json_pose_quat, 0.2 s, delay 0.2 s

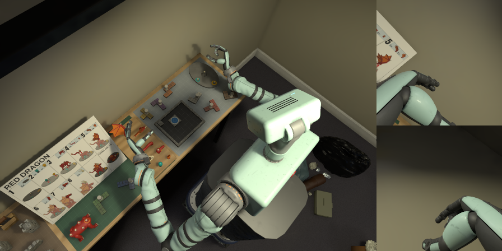R 533 -281 281, 89 45 12, 31 -77 57, 21, tips 13 15 105, 13 62 106, 5 36 63. L 479 206 266, 36 -92 12, -93 -36 2, 81, tips 13 10 103, 18 -89 104, 3 -89 105. Base. Camera 88 426 1265, 24 -33 -91, -72 -69 6
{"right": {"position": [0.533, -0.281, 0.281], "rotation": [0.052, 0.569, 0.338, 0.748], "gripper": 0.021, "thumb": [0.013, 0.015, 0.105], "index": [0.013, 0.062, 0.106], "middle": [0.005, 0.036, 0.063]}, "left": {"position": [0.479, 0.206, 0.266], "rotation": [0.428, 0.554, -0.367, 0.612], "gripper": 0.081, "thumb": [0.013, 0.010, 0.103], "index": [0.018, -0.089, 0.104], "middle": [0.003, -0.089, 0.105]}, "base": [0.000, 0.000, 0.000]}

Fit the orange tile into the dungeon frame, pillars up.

{"right": {"position": [0.561, -0.225, 0.205], "rotation": [-0.063, 0.553, 0.548, 0.625], "gripper": 0.009, "thumb": [0.013, 0.024, 0.104], "index": [0.013, 0.052, 0.105], "middle": [0.005, 0.036, 0.062]}}
